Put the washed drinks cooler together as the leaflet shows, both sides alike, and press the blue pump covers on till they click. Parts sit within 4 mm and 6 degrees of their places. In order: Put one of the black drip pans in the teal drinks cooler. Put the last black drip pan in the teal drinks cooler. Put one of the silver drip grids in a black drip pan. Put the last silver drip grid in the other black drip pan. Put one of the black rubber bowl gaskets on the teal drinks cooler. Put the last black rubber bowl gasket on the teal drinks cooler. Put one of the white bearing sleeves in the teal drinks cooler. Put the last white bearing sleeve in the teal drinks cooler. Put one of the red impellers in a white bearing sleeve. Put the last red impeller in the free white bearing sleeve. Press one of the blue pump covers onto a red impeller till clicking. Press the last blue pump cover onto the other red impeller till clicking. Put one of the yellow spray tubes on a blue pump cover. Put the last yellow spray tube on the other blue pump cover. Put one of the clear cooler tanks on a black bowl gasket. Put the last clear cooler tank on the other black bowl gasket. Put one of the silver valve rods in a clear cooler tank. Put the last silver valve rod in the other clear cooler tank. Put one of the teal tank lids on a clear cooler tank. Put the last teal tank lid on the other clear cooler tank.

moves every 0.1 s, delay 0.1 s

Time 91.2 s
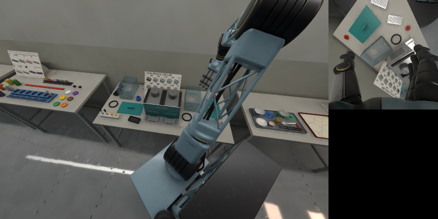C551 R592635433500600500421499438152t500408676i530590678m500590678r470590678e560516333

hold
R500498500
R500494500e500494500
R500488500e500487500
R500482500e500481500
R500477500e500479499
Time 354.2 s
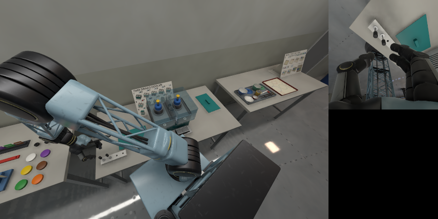C551 R380695314533594500535487593038t500466676i530527678m500527678r470621660e427540295

R496517498500499501500t500502500i500501500
Rt500504500i500499500m500499500
R501500501t500511497i500493498m500492498r500497503
Rt500501500i500501500m500501500r500501499
Rt500499501m500503501
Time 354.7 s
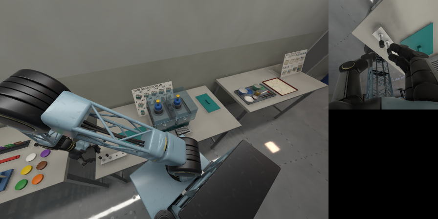C551 R376704312534594502532487594028t500472675i530523677m500523677r470623659e421547294

hold
R500499501
hold
hold
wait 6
R501510501
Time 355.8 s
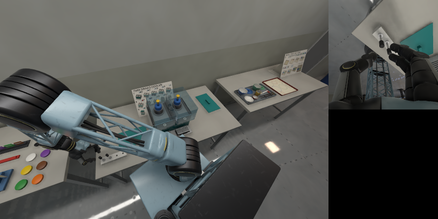C551 R376704312533594502532487594032t500471676i530526678m500526678r470624657e422546294

R501519501
R501525501
R501525501
R501521500
R501515500
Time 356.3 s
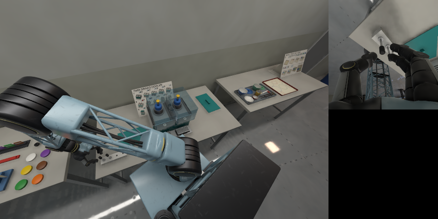C551 R376715312534594501532487594032t500471676i530526678m500526678r470624657e416554295

R500508500
hold
hold
R501499500
hold
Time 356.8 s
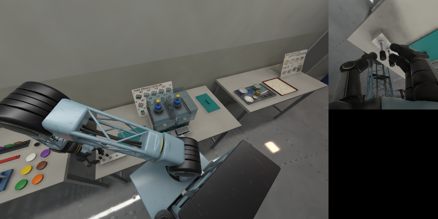C551 R376718312533594501532487594032t500471676i530526678m500526678r470624657e415555295

hold
Rt500504500i500497501m500496500
Rt500508500i500494501m500493500
Rt500511500i500491500m500490500
Rt500506500i500494500m500495500
Rt500506500i500494500m500495500
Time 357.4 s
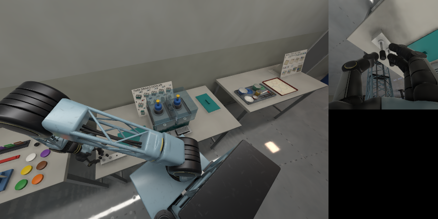C551 R376718312533594502532487594020t500477676i530521679m500520678r470624657e415555295

Rt500503499i500497499m500497499r500499501
Rt500508496i500494497m500493497r500496504
Rt500511495i500492496m500490496r500493506
Rt500510496i500495498r500491507
Ri500496499m500489496r500490507
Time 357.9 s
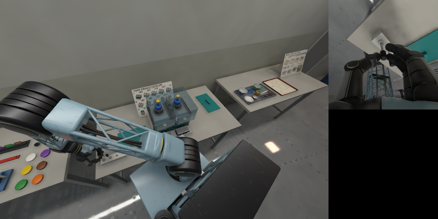C551 R376718312533594502532487594013t500482675i530512676m500518678r470621661e415555295

R500499500t500510496r500493505
R500498500t500511496i500497499m500487495
R500492500r500501499
R500482500
R501476500
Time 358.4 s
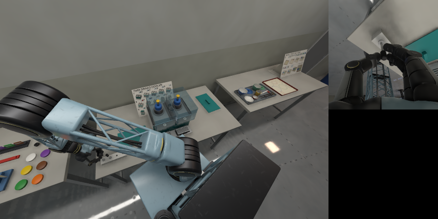C551 R377716312533594502532487594012t500483675i530508675m500518678r470605672e416554295

R501475500t500509497i500501501m500487496
R500482500500500499500
R499491501t500508497m500488496r500505497
Rt500507497i500501500m500489496
Rt500506498m500490497
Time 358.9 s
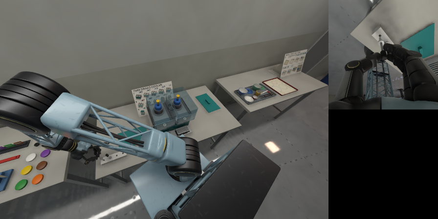C551 R376706312534594502532487594012t500483675i530508675m500519678r470603673e420548294

Rt500505498i500502501
hold
hold
R500500499i500501500
Rt500505498
Ri500501500
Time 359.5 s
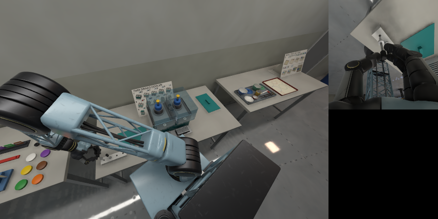C551 R376707312534594502532487594013t500482675i530510676m500518679r470608671e420548294

hold
Rt500506498
R501497502
R503486510500503500500t500507498i500499500m500490497
R506474521500507500500m500490496
R514462529500511500500
R525456532500513500500
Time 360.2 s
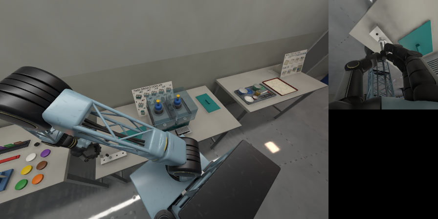C551 R378701317534594500537487592013t500482676i530510676m500518679r470608671e423545296

R535455530500514500500t500506498i500501500m500491497
R542457526500514499500t500505498
R546459523500513499500m500492497
R548461521500513499500
R550462521500513498500m500491497
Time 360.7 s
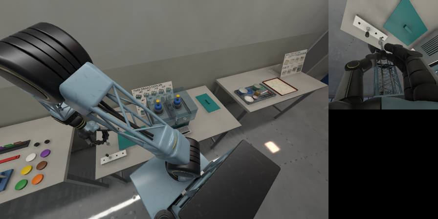C551 R399676332532594491561487578013t500482676i530511676m500518678r470608670e449522302

R551463519500513498500
R551464519500512499500
R552464518500512499500
R552464519500513498500
R551464519500513498500
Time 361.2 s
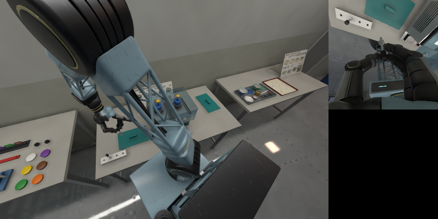C551 R424658342529594485576487563013t500482676i530511676m500518678r470608670e469511302

R551463519500512498500
R552463519500512498500
R552463518500513498500
R551464519500513498500
R553467519500513499500
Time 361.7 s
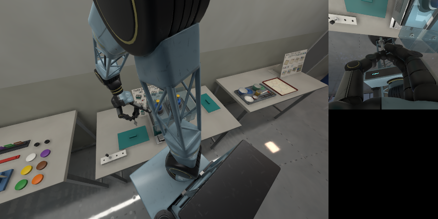C551 R452638351526594478589486543013t500482676i530511676m500518678r470608670e496502299

R555472519500513498500
R558484520499514498500
R559499521500515498500
R554519519500515498500
R548534515500513498500
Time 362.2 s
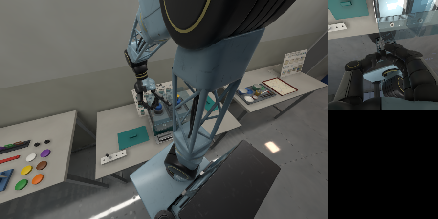C551 R482627362519594472597485518013t500482676i530511676m500518678r470608670e514500295

R534542510500509498500
R522544505501506499500
R512540502
R504535501
R501531500
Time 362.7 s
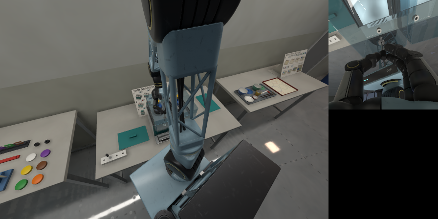C551 R498648366515593468599485502013t500482676i530511676m500518678r470608670e503502306

R500527500
R500516500
hold
hold
hold
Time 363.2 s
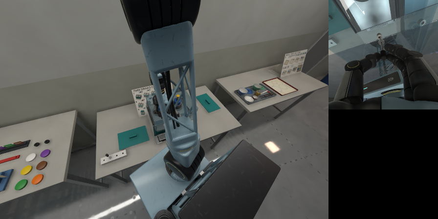C551 R499659366516594469599484502013t500482676i530511676m500518678r470608670e495505314

hold
hold
hold
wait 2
R501502498500500502500
R501505497500500503500
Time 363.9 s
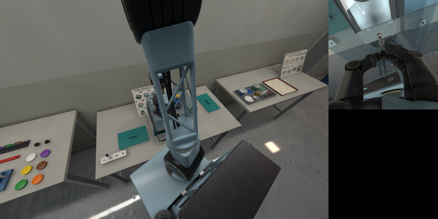C551 R499659366516594469599484502013t500482676i530511676m500518678r470608670e495505314

R501503498500500503500
hold
hold
R500500500
hold
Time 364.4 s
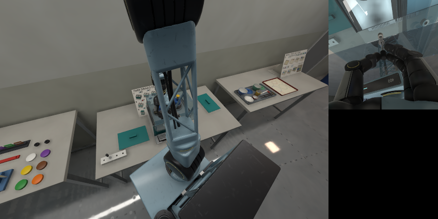C551 R499660365512594469599488502013t500482676i530511676m500518678r470608670e496505314

hold
Rm500490496
hold
hold
R500503500
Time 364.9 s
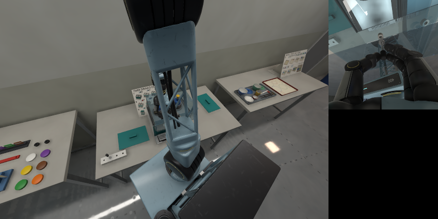C551 R499660365512594469599488502013t500482676i530511676m500518678r470608670e496505314

R500505500t500507498i500499500
R500506500m500490497
R501505499
R501503499
R500501500t500505498m500491497
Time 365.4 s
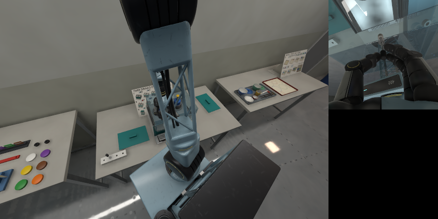C551 R499663365512594469599488502013t500482676i530510676m500518678r470608670e494506316

Rt500504498i500501500
Rt500504499i500502501m500492497
R500501500t500503499r500501499
R500505500t500504499
R499510501m500492497
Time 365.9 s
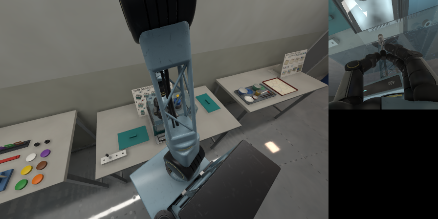C551 R499664365512594469599488502013t500481676i530511677m500518678r470607671e493506316

R499513501
R500513500
R500508500500500500500r500506496
R500502500
hold
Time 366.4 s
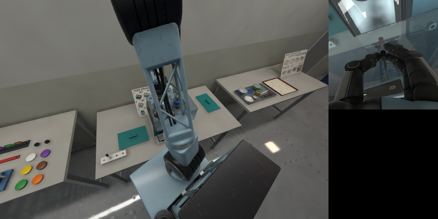C551 R498669365513594468599488502013t500481676i530512677m500517678r470605672e489508321

Ri500501500m500493498r500505496
Rt500503499m500495498r500503498
Rt500501500i500501500m500498500r500501499
Rt500499500i500499500m500501500r500501500
Ri500501500
Rt500499500r500501499
Rt500498500i500502500m500501500
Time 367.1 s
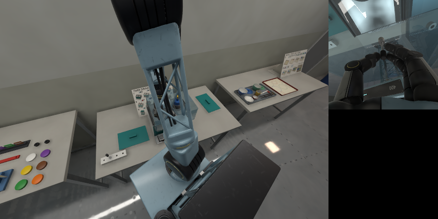C551 R498669365512594469599488502016t500480676i530512677m500519679r470606671e489508321

Rt500496500i500503500m500503500
Rt500494499i500508500m500506499r500505497
Rt500496500i500508501r500512492
Rt500498500i500507501m500502500r500512491
R500498500m500499500r500511491
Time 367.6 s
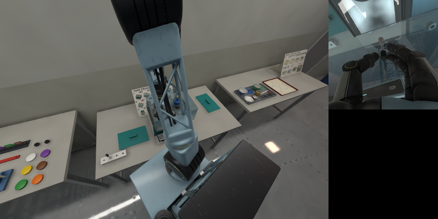C551 R498669365512594469599488502025t500475676i530519677m500524678r470612667e489508321

R500485500r500509493
R500470500m500499500r500508493
R500459499r500504496
R497456497r500502498
R481461491499498500500
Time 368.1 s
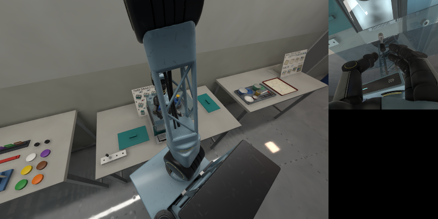C551 R498658365512594469599488502025t500475676i530522678m500523678r470624658e498504312

R463472484499496500500
R450488479499495499500
R444502476499495499500
R443512475499495500500
R444518475499496501500
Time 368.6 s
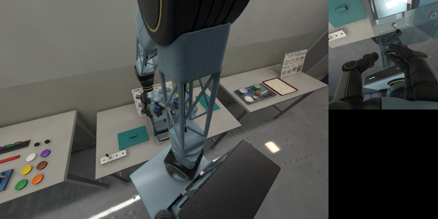C551 R479646357515594470599486508025t500475676i530522678m500523678r470624657e504501301

R445522476499496501500
R446524476500495501500
R447527476500495501500e457511503
R448528476500496501500
R448529477500496501500
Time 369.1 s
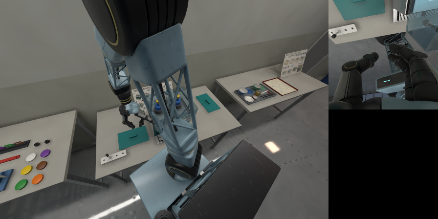C551 R450658344519594471597486517025t500475676i530522678m500523678r470624657e484506304

R448529477500496502500
R449530476500496502500
R449530476500495501500
R449531476500495501500
R449531477500496501500
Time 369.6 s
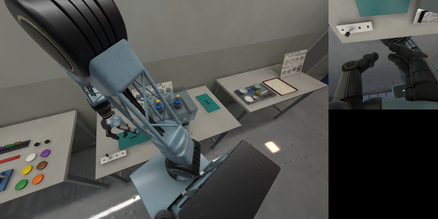C551 R422674332521594473596486526025t500475676i530522678m500523678r470624657e460516305

R449531477500496501500
R450533477500496501500
R454537479500496502500
R461540482500497502500
R474537488500498501500
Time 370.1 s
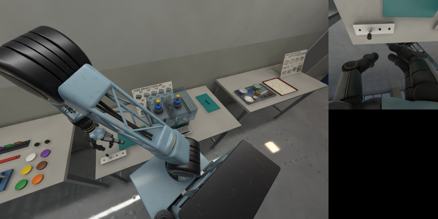C551 R396691320524594475593485533025t500475676i530522678m500523678r470624657e437531303

R486531493
R495518497
hold
hold
hold
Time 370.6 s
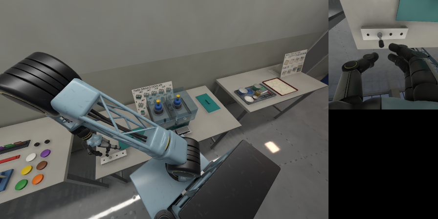C551 R388704317524594476593486535025t500475676i530522678m500523678r470624657e427542303

hold
hold
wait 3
R500509501t500499499i500502500m500501500
R500519501499499500500t500496499i500504500m500503500
R500525501
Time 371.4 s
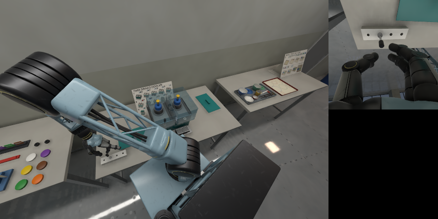C551 R388705317523594476593486535025t500475676i530523678m500523678r470624657e426542303

R500524501t500497500
R500520500500500501500
R500515500m500501500
R500508501
R500502501
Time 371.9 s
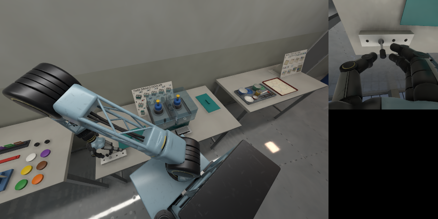C551 R388717317523594475592487536032t500471676i530526678m500526678r470624657e421550306

hold
hold
Rt500503500i500497500m500496500
Rt500506500i500494500m500493500
Rt500510500i500491500m500490500
Rt500501500i500499500m500499500
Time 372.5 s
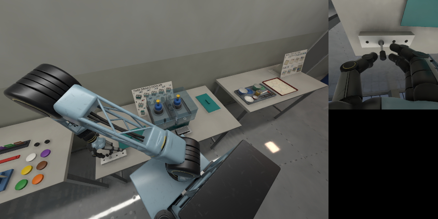C551 R388718317523594475592487536027t500473676i530524678m500524678r470624657e420551307

Rt500505499i500496499m500496499r500497503
Rt500501500i500498500m500497500r500501500
Rt500504500i500496500m500495500
Rt500499500m500501500
Rt500502499i500499500m500498499
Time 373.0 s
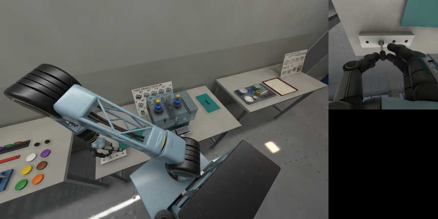C551 R388718317523594475592487536016t500479676i530518678m500518678r470624658e420551307

R500499500t500507497i500497498m500494497r500497502
R500492500t500512496i500493497m500489496r500493506
R501481500t500512496i500493497r500491507
R501475500m500489496r500493506
R500476500i500497499m500488496r500494504
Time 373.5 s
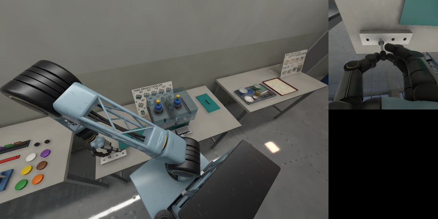C551 R388712317523594475592487536013t500482675i530511675m500518678r470613666e422548306

R500482500m500487496r500497502
Rr500497502
R500498500i500499500m500486495r500495503
hold
hold
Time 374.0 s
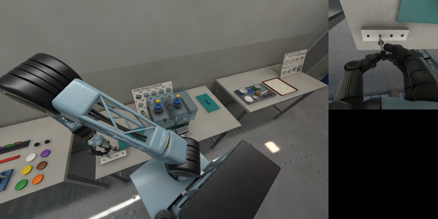C551 R388706317523594475592487536013t500482674i530509674m500518678r470607671e426543304

R512489505500501500500r500497502
R525476511500502500500
R536464516500503500500
R542459518500503499500
R544457520500503499500r500501499
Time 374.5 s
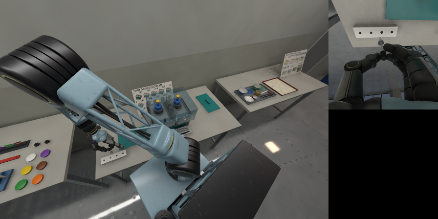C551 R399695322522594475594487533013t500482674i530508674m500518678r470603673e434534305

R545456520500503499500
R546456520500503499500
R546456520499503498500r500498501
R545456520499503498500
R545457521500503499500m500485495r500496502
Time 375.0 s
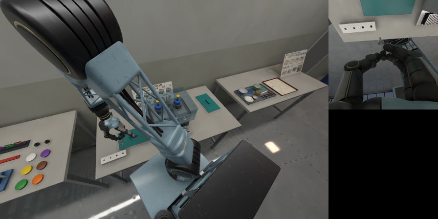C551 R424672333520594473595487527013t500482674i530508674m500518678r470603673e460516305

R546457521500503499500
R546456520500503498500
R545456521500503498500i500499500r500498501
R545456521500503498500
R546457521499503498500
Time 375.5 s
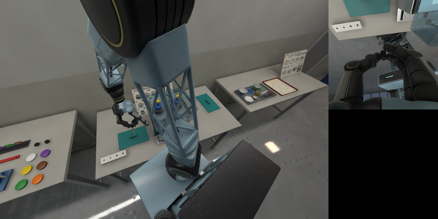C551 R450646345518594472597487520013t500482675i530508674m500518678r470599675e495502300

R547459521499503498500
R549462522500503498500
R551466523500503498500
R554472524500503498500
R556478525500502498500
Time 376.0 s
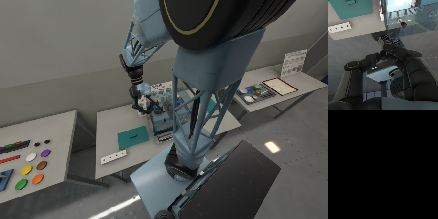C551 R474628355517594471598487514012t500482675i530507674m500518678r470598675e514500294

R559484526499502498500
R560490526499503499500
R560498527500503499500
R561504526501503498500
R560512526501503498500
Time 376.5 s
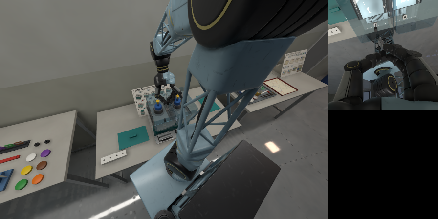C551 R506622368515594469599487509012t500482675i530507674m500518678r470598675e521500292

R557519525500503498500
R553528522500503498500
R548535518501503498500
R537540512501502498500e469510542
R526542507501501498500
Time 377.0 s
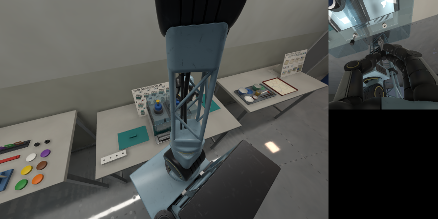C551 R536639380514593467599486502012t500482675i530507674m500518678r470598675e505503313

R514540504
R506536502
R502532501
R500527500t500509497m500484494r500499500
R500517500
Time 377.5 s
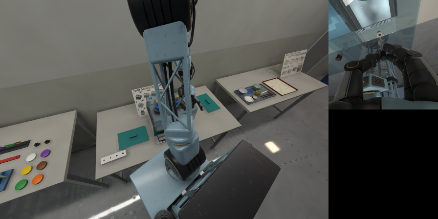C551 R540657381515593467599485502012t500482675i530507674m500518678r470598675e497509328

Rr500498500
Rr500497501
Rt500506498i500503501m500488495r500497501
Rt500502500i500505503m500490497
Ri500505502
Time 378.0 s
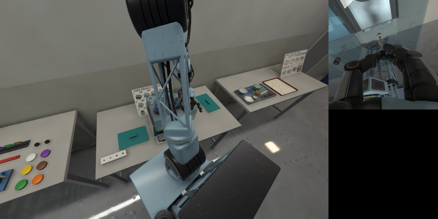C551 R540660380515593468599485502013t500482675i530509675m500518678r470595676e496510331

Rm500491497
Rm500492497
Ri500501500m500493497r500502500
Rr500503499
R501501499500500503500r500503498
